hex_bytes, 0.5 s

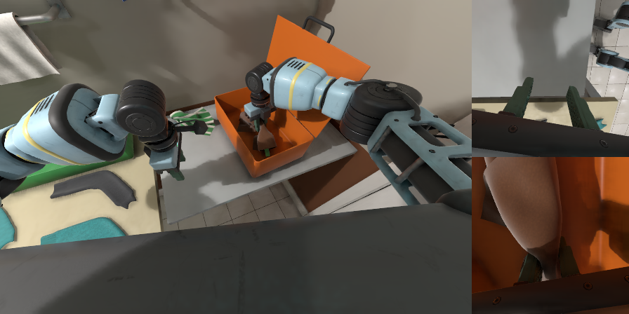R 104 482 460, 14 99 -4, 89 -11 44, 21. L -156 388 215, 0 100 1, 12 1 -99, 50. Base. Head -6 57. Camera 1308, 0 84 54, 100 0 0

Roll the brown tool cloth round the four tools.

7ED7FF736779857818D878008008008008008008BB800800800800800
